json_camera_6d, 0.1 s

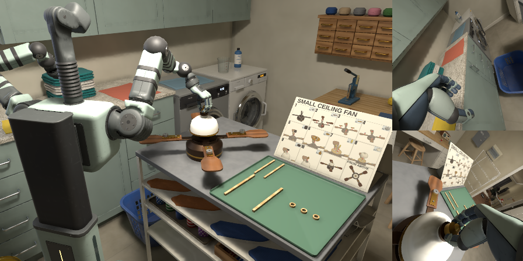R 38 -98 1356, 1 91 42, 86 21 -47, 20, tips 13 21 105, 18 55 106, 3 53 106, -10 46 103. L -641 -193 1466, 1 91 42, -10 42 -90, 48, tips 13 -9 104, 17 -70 106, 4 -70 105, -10 -71 103. Base. Camera 712, -1 -91 -42
{"right": {"position": [0.038, -0.098, 1.356], "rotation": [0.516, -0.368, 0.774, 0.857, 0.206, -0.473], "gripper": 0.020, "thumb": [0.013, 0.021, 0.105], "index": [0.018, 0.055, 0.106], "middle": [0.003, 0.053, 0.106], "ring": [-0.010, 0.046, 0.103]}, "left": {"position": [-0.641, -0.193, 1.466], "rotation": [0.995, 0.029, -0.097, -0.101, 0.420, -0.902], "gripper": 0.048, "thumb": [0.013, -0.009, 0.104], "index": [0.017, -0.070, 0.106], "middle": [0.004, -0.070, 0.105], "ring": [-0.010, -0.071, 0.103]}, "base": [0.000, 0.000, 0.000]}

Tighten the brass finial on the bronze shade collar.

{"right": {"position": [0.036, -0.099, 1.357], "rotation": [0.512, -0.367, 0.777, 0.859, 0.205, -0.469], "gripper": 0.023, "thumb": [0.013, 0.018, 0.105], "index": [0.018, 0.056, 0.105], "middle": [0.003, 0.053, 0.106], "ring": [-0.010, 0.048, 0.103]}, "left": {"position": [-0.641, -0.193, 1.466], "rotation": [0.995, 0.029, -0.097, -0.101, 0.420, -0.902], "gripper": 0.048, "thumb": [0.013, -0.009, 0.104], "index": [0.018, -0.070, 0.105], "middle": [0.003, -0.070, 0.106], "ring": [-0.010, -0.071, 0.103]}, "base": [0.000, 0.000, 0.000]}
